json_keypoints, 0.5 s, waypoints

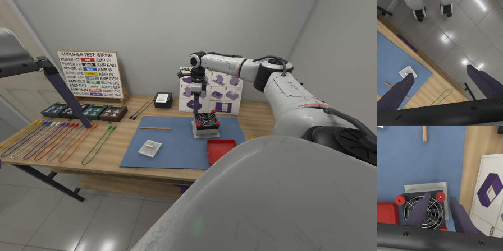R 506 -522 126, 0 0 -100, 57 -82 0, 48. L 441 15 363, 0 0 -100, 0 100 0, 128. Base. Head -47 43. Camera 127 -60 548, 50 -53 -68, -73 -69 0
{"right": {"points": [506.1, -522.8, 246.4, 486.4, -494.4, 126.6, 525.4, -550.1, 126.2]}, "left": {"points": [440.8, 15.3, 483.3, 440.8, 89.2, 363.3, 441.0, -58.8, 363.4]}, "base": [0.0, 0.0, 0.000], "head": [-0.812, 0.749]}

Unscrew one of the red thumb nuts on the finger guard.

{"right": {"points": [506.4, -523.3, 245.5, 488.8, -496.1, 125.6, 524.0, -549.4, 125.4]}, "left": {"points": [440.5, 15.4, 483.3, 440.5, 89.3, 363.2, 440.7, -58.7, 363.3]}}
